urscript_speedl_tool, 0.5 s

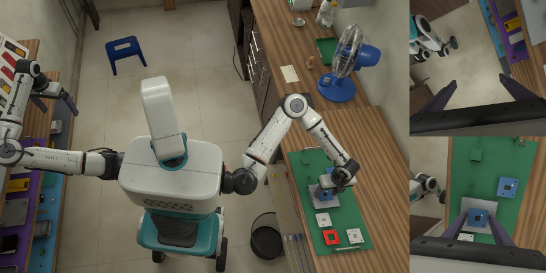R 483 1272 450, 0 100 0, 99 0 11, 68. L -636 1041 739, 0 100 0, -99 0 14, 128. Base. Camera 2139, -2 86 50, 100 3 0

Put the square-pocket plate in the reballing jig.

speedl(in_tool([0.026, 0.012, -0.032, 0.00, 0.00, -0.19]), a=5) # right
rq_move(200) # right
speedl(in_tool([0.000, 0.000, 0.000, 0.00, 0.00, 0.00]), a=5) # left
rq_move(0) # left
set_base([0.000, 0.000, 0.000])
